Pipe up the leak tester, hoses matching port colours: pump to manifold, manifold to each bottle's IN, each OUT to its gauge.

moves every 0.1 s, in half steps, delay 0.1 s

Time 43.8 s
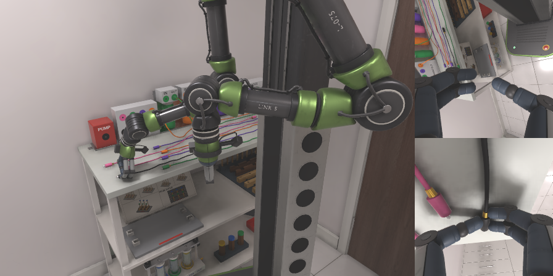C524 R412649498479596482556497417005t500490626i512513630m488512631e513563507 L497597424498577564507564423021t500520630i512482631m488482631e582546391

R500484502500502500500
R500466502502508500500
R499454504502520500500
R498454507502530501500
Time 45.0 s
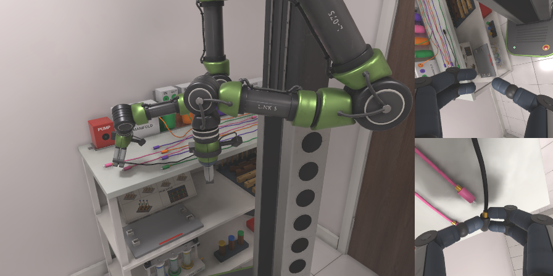C524 R407638508474597500500500400005t500490626i512513630m488513631e504564506 L497597424498577564507564423021t500520630i512482631m488482631e582546391

R463500567501546498500
R458500578501546498500
R451496592499546496500
R447494604499546496500
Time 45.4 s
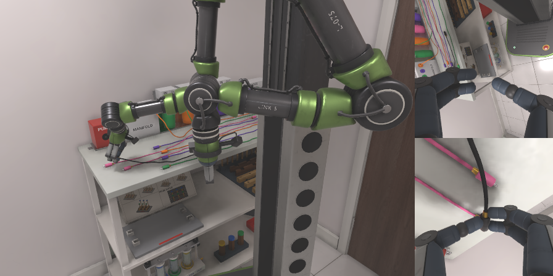C524 R400639521476597507473500404005t500490626i512513630m488513631e492564505 L497597424498577564507564423021t500520630i512482631m488482631e582546391

R445486610499546496500
R449484609500546498500
R455482602500546498500
R463484592500546498500
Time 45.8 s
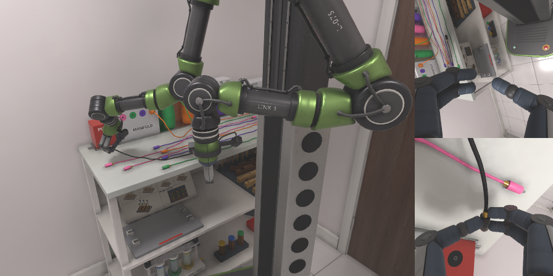C524 R390636540481597512447499415005t500490626i512513630m488513631e475560508 L497597424498577564507564423021t500520630i512482631m488482631e582546391

R470488578500544498500
R474494562501538498500
R482500544502528500500
R487500530500520500500
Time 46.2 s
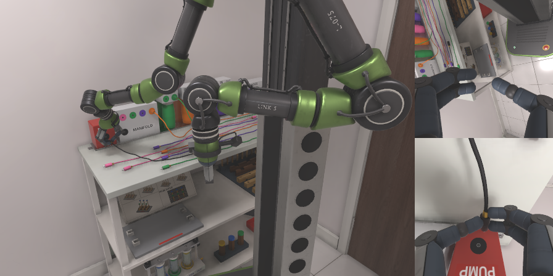C524 R385635552485598516428500430005t500490626i512513630m488513631e462555514 L497597424499577564507564423021t500520630i512482631m488482631e582546391

R494500516
hold
hold
hold
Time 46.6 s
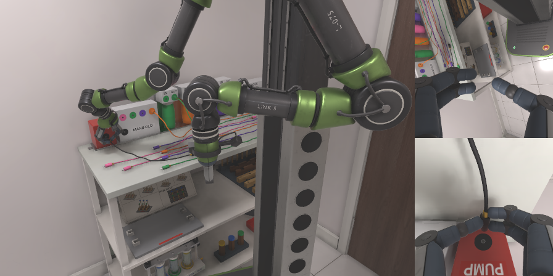C524 R384636554486598516425500434005t500490626i512513630m488513631e459554515 L497597424499577564507564423021t500520630i512482631m488482631e582546391

hold
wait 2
R503498497
hold
hold
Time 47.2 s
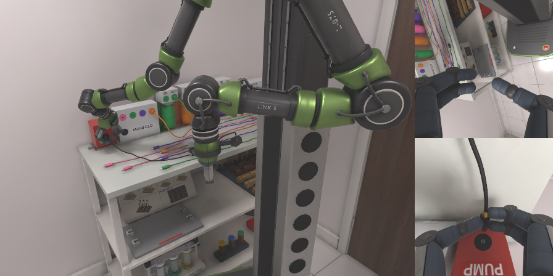C524 R384636554486598516425500434005t500490626i512513630m488513631e459554515 L497597424499577564507564423021t500520630i512482631m488482631e582546391

R502498500
hold
R500498502
R497498511502500501500
R491498521
R486498526502498501500
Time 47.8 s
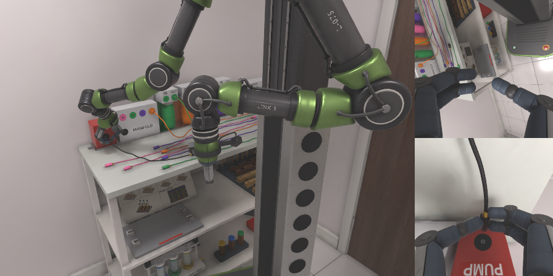C524 R384636555485597517425500434005t500490626i512513630m488513631e458553515 L497597424499577564507564423021t500520630i512482631m488482631e582546391

R484498529
R485498524
R488500519
R491498515
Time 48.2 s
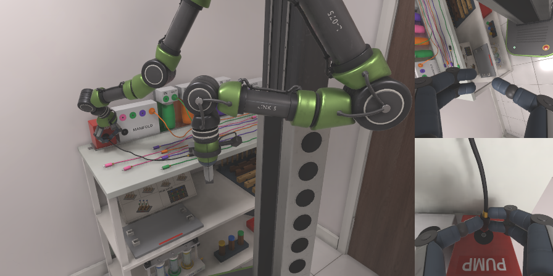C524 R381636560485597517426500433005t500490626i512513630m488513631e454551518 L497597424499577564507564423021t500520630i512482631m488482631e582546391

R491498515
R490498519
R485496524
R479496532
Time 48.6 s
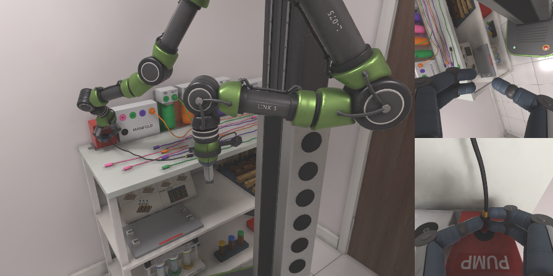C524 R379636562485597517426500433005t500491626i512513630m488513631e451548519 L497597424498577564507564423021t500520630i512482631m488482631e582546391

R476498537
R476496537
R482498527
R489498515
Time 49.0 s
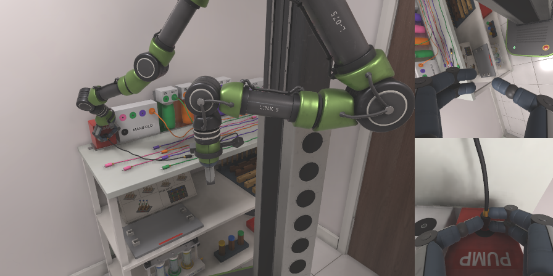C524 R378636564486598517426501433005t500491625i512514630m488513631e448546521 L498597423498577564507564424021t500520630i512482631m488482631e582546390

R497498503
R501498498
R505498495
R505498497
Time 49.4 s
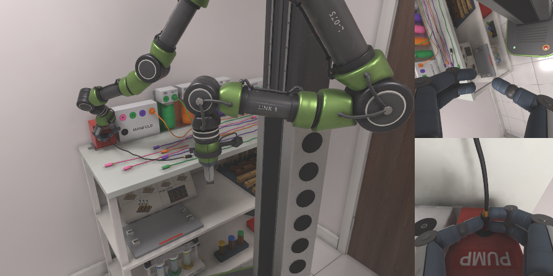C524 R378636563485597518426500433005t500491625i512513630m488513631e451548520 L497597424499577564507564423021t500520630i512482631m488482631e582546391

hold
hold
Rt500511494m500486492
Rt500507497i500492496m500491495
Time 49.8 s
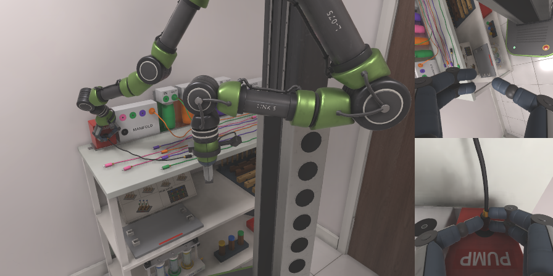C524 R378636563485597518426500433005t500491626i512513630m488513631e451548520 L497597424499577564507564423021t500520630i512482631m488482631e582546391

Rt500497502i500500499m500499498
Rt500491503i500505500m500505499
Rt500489503i500505500m500506499
Rt500489503i500505500m500506500
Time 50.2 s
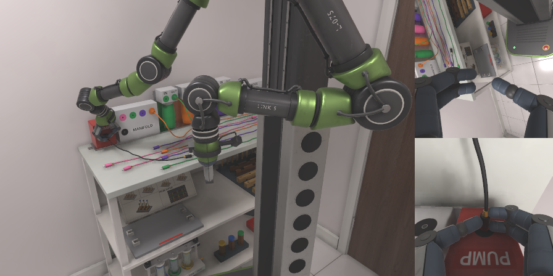C524 R379636563485597517426500433012t500486628i512516630m488515630e451549519 L497597424499577564507564423021t500520630i512482631m488482631e582546391

Rt500495501
Rt500499500i500501500m500501500
R501494498t500501500
R508482492500502502500
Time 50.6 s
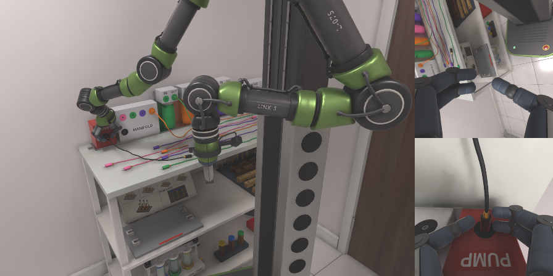C524 R379636563485597517426500433023t500479629i512519630m488519630e451549519 L497597424499577564507564423021t500520630i512482631m488482631e582546391

R517470486499506502500
R529466476497514505500t500501500
R539468468494522508500
R552482460493532512500
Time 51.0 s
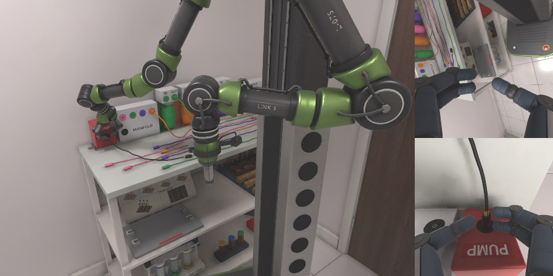C524 R383631559484597517421497439022t500480629i512519630m488519630e458553517 L497597424499577564507564423021t500520630i512482631m488482631e582546390

R561492454491538515500
R566504449493540514500
R565510447493540514500
R567514446496542516500
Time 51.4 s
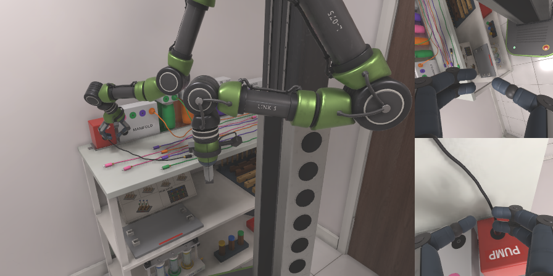C524 R393631551479596517410488459021t500480629i512519630m488519630e471559513 L497597424499577564507564423021t500520630i512482631m488482631e582546391

R567516446496542516500
R569518444496542516500
R566518443497542513500
R568518440499544513500
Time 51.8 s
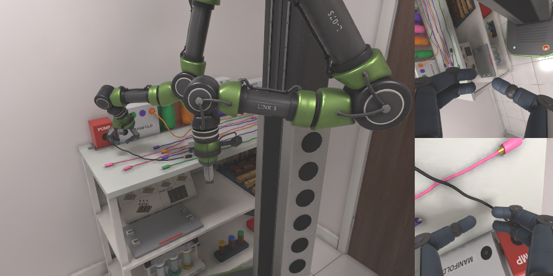C524 R405634541475594521404478484021t500480629i512519630m488519630e485563509 L497597424499577564507564423021t500520630i512482631m488482631e582546391

R566518441499544513500
R568518440499542513500
R566516441500542510500
R566512441502544510500
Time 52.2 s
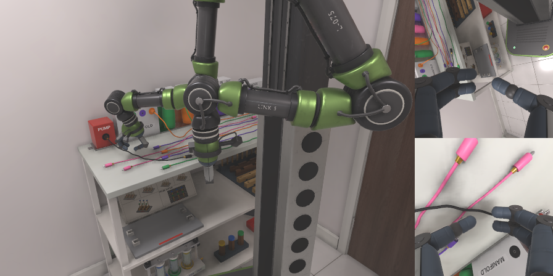C524 R416637531474592528405471509021t500480629i512519630m488519630e498564505 L497597424499577564507564423021t500520630i512482631m488482631e582546391

R564510441502544508500
R564508443502544508500
R562506443501544506500
R559500446501544506500
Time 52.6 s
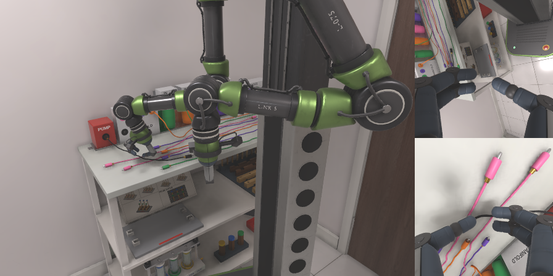C524 R428638520479591536412466534021t500480629i512519630m488519630e508564505 L497597424499577564507564423021t500520630i512482631m488482631e582546391

R557496449503544503500
R554492454502544501500
R553488456500546500500
R546480462500546500500
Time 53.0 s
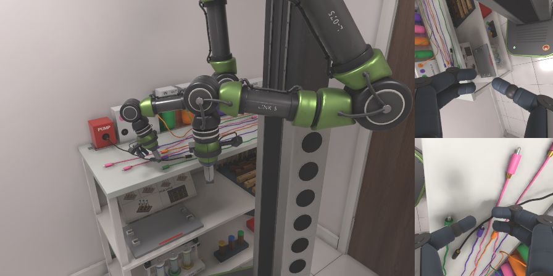C524 R438637512488590543425464556021t500480629i512519630m488519630e515563507 L497597424498577564507564423021t500520630i512482631m488482631e582546391

R543476467500546498500
R535468475497544497500
R531464482495544495500
R523460492495540495500
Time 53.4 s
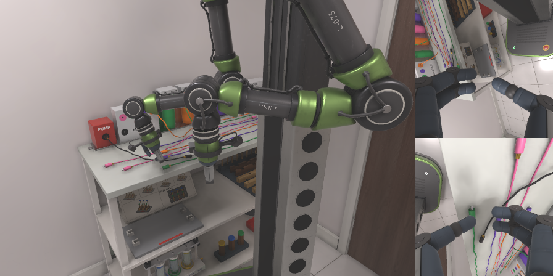C524 R445632507501590543443466574021t500480629i512519630m488519630e518562508 L497597424498577564507564423021t500520630i512482631m488482631e582546391

R516462500495536495500
R509468504497526497500
R503478505498518499500
R501488504498510499500
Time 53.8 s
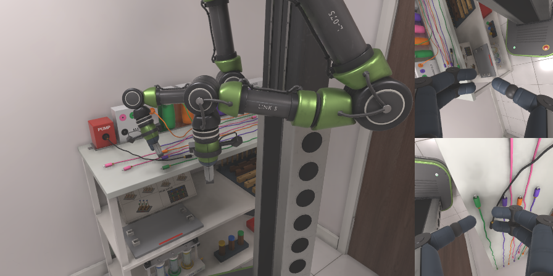C524 R447626507511591540456469584021t500480629i512519630m488519630e519562507 L497597424498577564507564423021t500520630i512482631m488482631e582546391

hold
hold
R500500500
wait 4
R500500502
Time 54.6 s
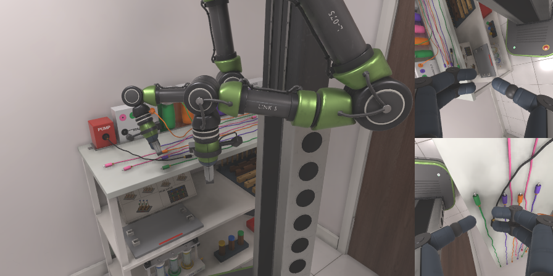C524 R447626507512591539458469585021t500480629i512519630m488519630e519562506 L497597424498577564507564423021t500520630i512482631m488482631e582546391

hold
hold
R500500500
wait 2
B499500496
B498499483
B496498466
B494498450
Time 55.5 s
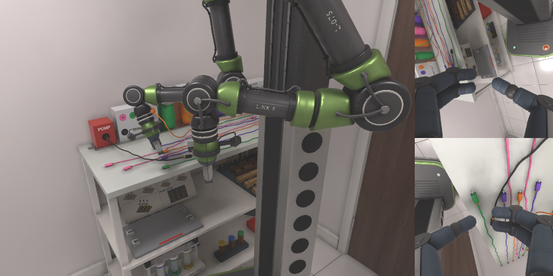C524 R450626511514591538462469587021t500480629i512519630m488519630e522562508 L496597426502577564504564423021t500520630i512482631m488482631e579546389

B492498439
B491498433
B492498433
B493498439
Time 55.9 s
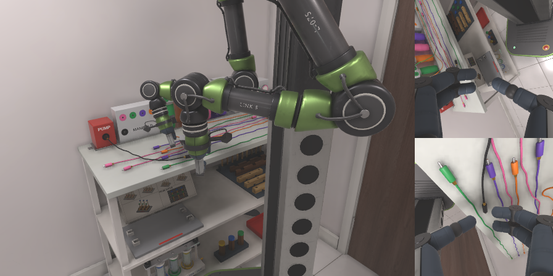C524 R465626528521592535479470593021t500480629i512519630m488519630e535562510 L494597435513577562489564424021t500520630i512482631m488482631e569546383

B494498451
B496499467
B498500485
hold
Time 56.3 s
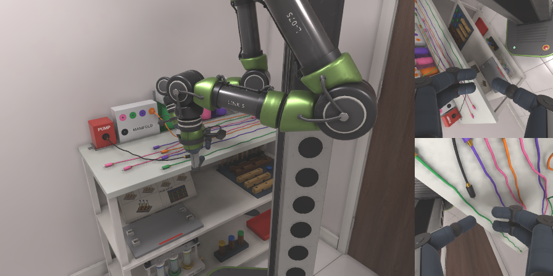C524 R475626535524592532489470595021t500480629i512519630m488519630e542562511 L494597440520577561481564425021t500520630i512482631m488482631e563546380

hold
hold
hold
hold
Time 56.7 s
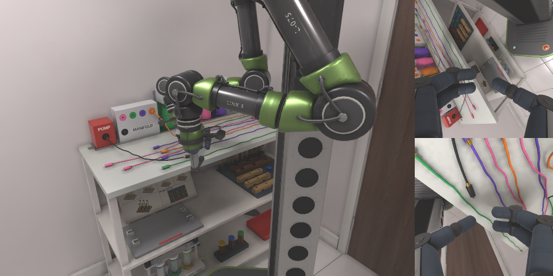C524 R474626535524591532489469595021t500480629i512519630m488519630e542562511 L494597440520577561481564425021t500520630i512482631m488482631e563546380

R500518500502500501500
R500536498
R499552494496500499500
R497554495483500498500
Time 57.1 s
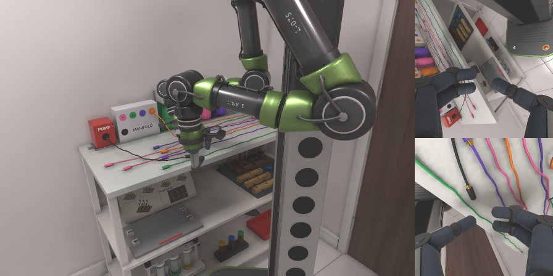C524 R474631535524591533489469594021t500480629i512519630m488519630e541562511 L494597440520577561481564425021t500520630i512482631m488482631e563546380

R498542499473500498500
R499526504468500497500
R499516506475500498500
R501512506481500498500
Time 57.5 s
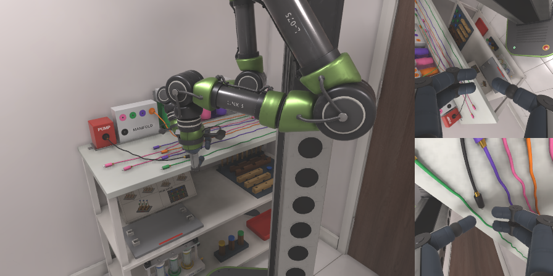C524 R474637535525595517488485598021t500480629i512519630m488519630e536563511 L494597440520577561481564425021t500520630i512482631m488482631e563546380

R500508502
R502504500496500499500
hold
hold
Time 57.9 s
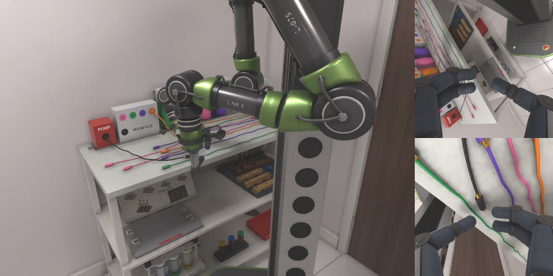C524 R474638535526596513488490599021t500480629i512519630m488519630e534563511 L494597440520577561481564425021t500520630i512482631m488482631e563546380

hold
R500504500500496500500
R498512500498490500500
R496520499496482499500
R496526499496478499500
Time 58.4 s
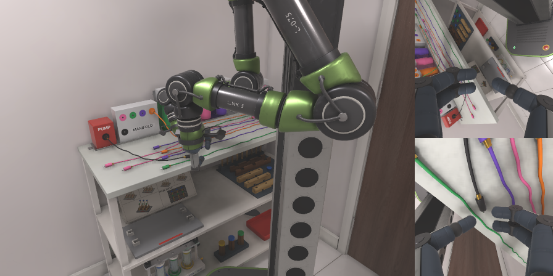C524 R474640535526596514483491598021t500480629i512519630m488519630e533563512 L494597440520577561481564425021t500520630i512482631m488482631e563546380

R496528499496478499500
R498530499496480499500
R500528498494486499500
R500526500
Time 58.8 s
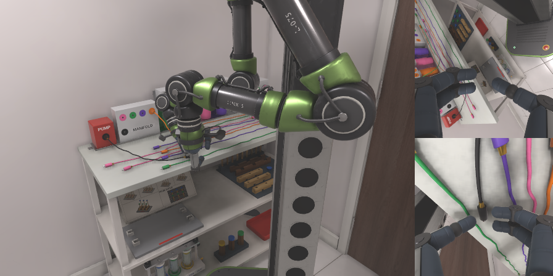C524 R473645534525596514471494596021t500480629i512519630m488519630e530564513 L494597440520577561481564425021t500520630i512482631m488482631e563546380

R500522500496498499500
R500520500496500499500
hold
R500506500
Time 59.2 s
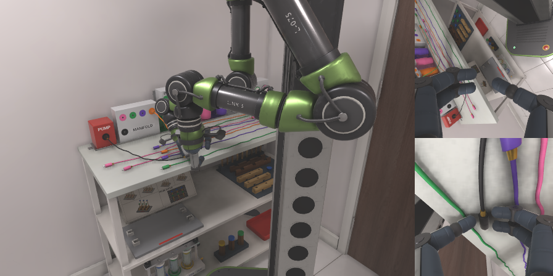C524 R473649534525596511470496595021t500481629i512519630m488519630e528564514 L494597440520577561481564425021t500520630i512482631m488482631e563546380

hold
Ri500500501
hold
Rt500503501i500497501m500496500
Rt500504501i500496501
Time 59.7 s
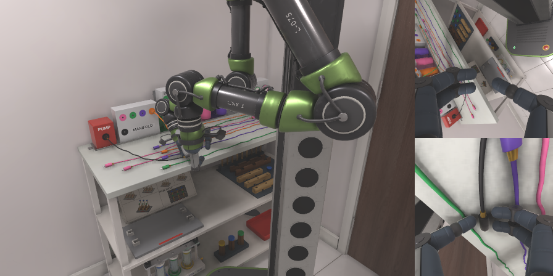C524 R473649534525596511470496595021t500481629i512519630m488519630e528564514 L494597440520577561481564425021t500520630i512482631m488482631e563546380

Rt500504500m500495500
Rt500505500i500495500m500495500
Rt500505500i500495500m500495500
Rt500505500m500495500
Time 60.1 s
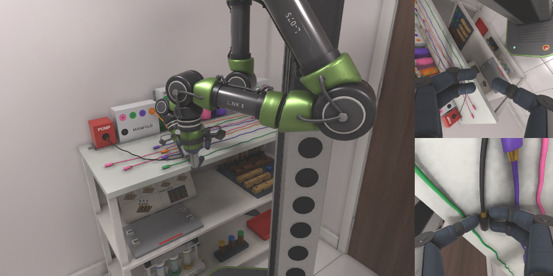C524 R473649534525596511470496595011t500486629i512514630m488514630e528564514 L494597440520577561481564425021t500520630i512482631m488482631e563546380

Rt500499500i500496501m500501500
Rt500503498i500499499m500497498
Rt500509494i500494497m500492496
Rt500515489i500490494m500488493
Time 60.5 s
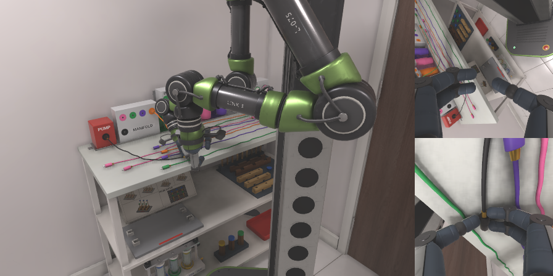C524 R473649534525596511470496595009t500487629i512512630m488513630e528564514 L494597440520577561481564425021t500520630i512482631m488482631e563546380

Rt500515489i500489494m500487493
hold
Rt500513493
Rt500512493
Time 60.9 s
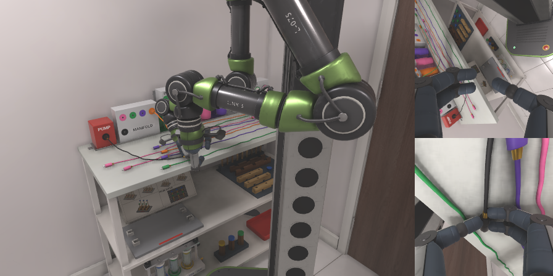C524 R473649534525596511470496595005t500490626i512512630m488513631e528564514 L494597440520577561481564425021t500520630i512482631m488482631e563546380

hold
hold
R502498501
R500482502502502500500
R497466505506506501500
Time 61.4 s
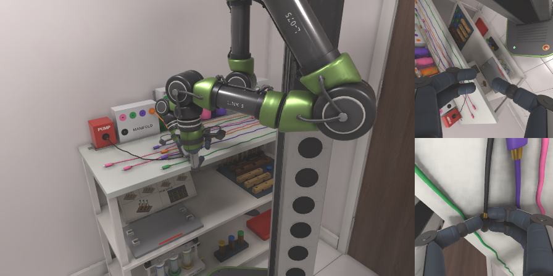C524 R473648535525596511471496596005t500490626i512513630m488513631e529564514 L494597440520577561481564425021t500520630i512482631m488482631e563546380

R489454513515510502500t500511494i500489494m500488493
R479456524522512507500t500508497i500492496m500491495
R459466543529504509500
R443476559533492510500t500508496
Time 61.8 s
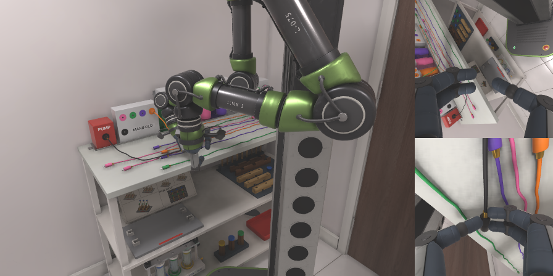C524 R470641539523595521476484596006t500490627i512513630m488513631e530564513 L494597440520577561481564425021t500520630i512482631m488482631e563546380

R432486568529476509500i500491495m500490494
R432492566523464509500
R436494557514456507500
R440494550508454506500
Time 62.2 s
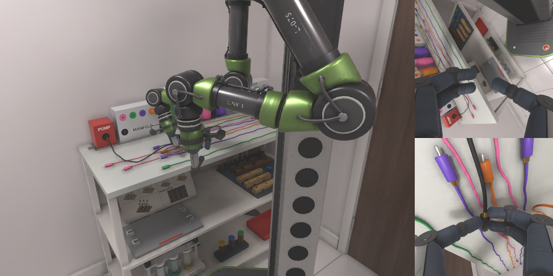C524 R457639551512592538461469587006t500490627i512513631m488513631e523564516 L494597440520577561481564425021t500520630i512482631m488482631e563546380

R447494544503454503500
R450492539502452501500
R453494534500452500500
R452492532500452500500
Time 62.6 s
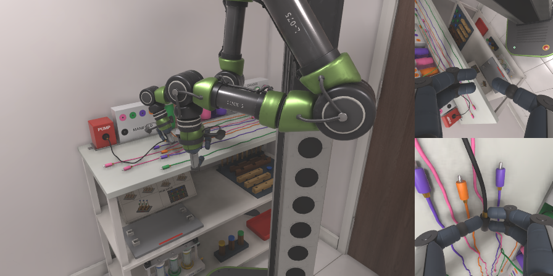C524 R447638558499591541438467571006t500490627i512513631m488513631e517564518 L494597440520577561481564425021t500520630i512482631m488482631e563546380

R454492530498454500500
R455492526498454499500
R456494523497454497500
R458492521497454497500
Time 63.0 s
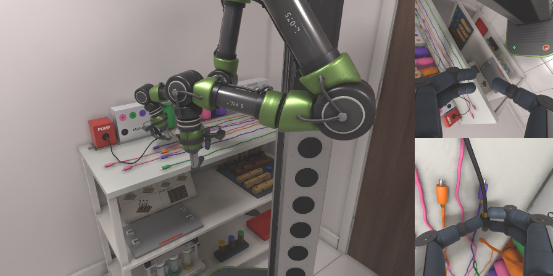C524 R439637563488592538420469551006t500490627i512513631m488513631e511563521 L494597440520577561481564425021t500520630i512482631m488482631e563546380

R459492518497454497500
R459492516499452496500
R458492514499452494500
R458492512499454494500
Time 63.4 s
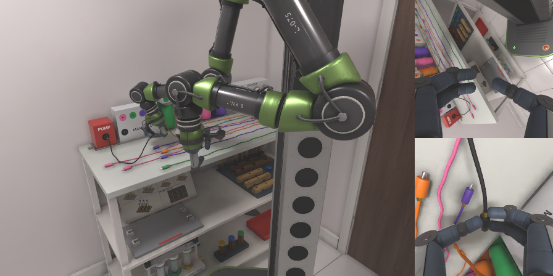C524 R431636566480593532408472526006t500490627i512513631m488513631e505562523 L494597440520577561481564425021t500520630i512482631m488482631e563546380

R459492508498454492500
R460492506498454492500
R460492504500454492500
R457494502500454492500
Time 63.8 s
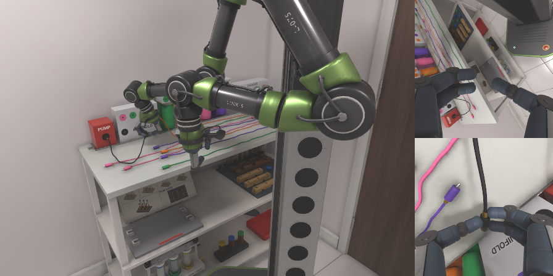C524 R423634567477594524403476500006t500490627i512513631m488513631e499560525 L494597440520577561481564425021t500520630i512482631m488482631e563546380

R458494498500454492500
R456494496501454494500
R457496492502454493500
R456496490502454493500
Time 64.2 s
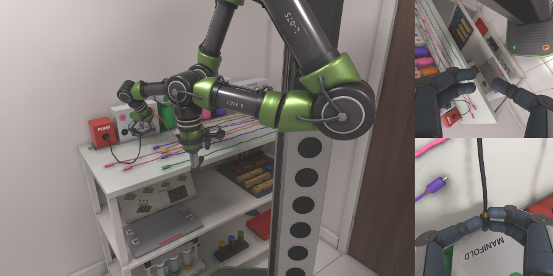C524 R415634566475595518406481472006t500490627i512513631m488513631e493558526 L494597440520577561481564425021t500520630i512482631m488482631e563546380

R455498486502454493500
R455502486502454493500
R457506492503456495500
R463506499501462498500
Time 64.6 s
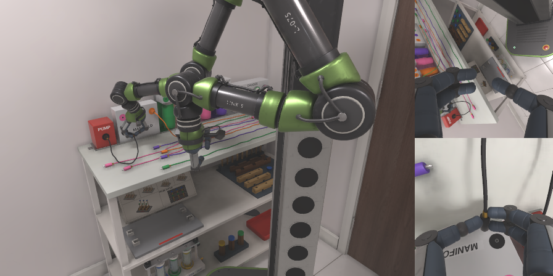C524 R407634564476596512417486446006t500490627i512513631m488513631e487555526 L494597440520577561481564425021t500520630i512482631m488482631e563546380

R473506507500470500500
R483504508500480500500
R494504508
R499500502500496502500
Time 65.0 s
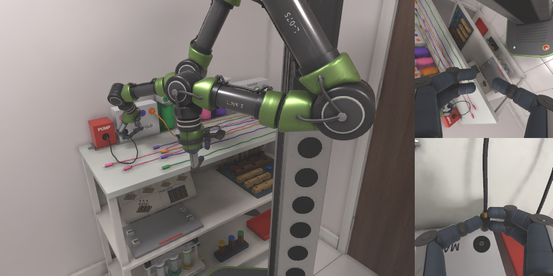C524 R403636565475596509425486435006t500490627i512513631m488513631e484554527 L494597440520577561481564425021t500520630i512482631m488482631e563546380

hold
R502498500
R502498500500500500500
R500498502
R495498514
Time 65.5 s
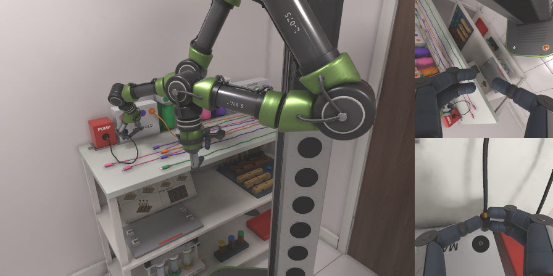C524 R403636565474596509426486434006t500490627i512513631m488513631e484554527 L494597440520577561481564425021t500520630i512482631m488482631e563546380

R490498527500502500500
R486498534500504500500
R486498534
R488498528502502501500
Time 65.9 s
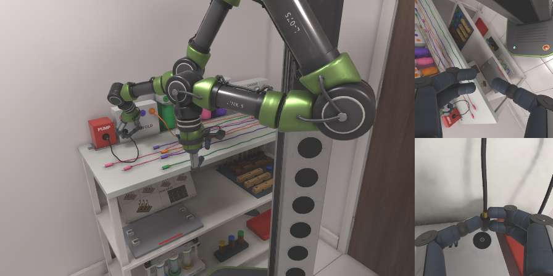C524 R401636570474596509425486435006t500490627i512513631m488513631e480551530 L494597440520577561481564425021t500520630i512482631m488482631e563546380

R491498521
R492498516
R492498516
R490498519
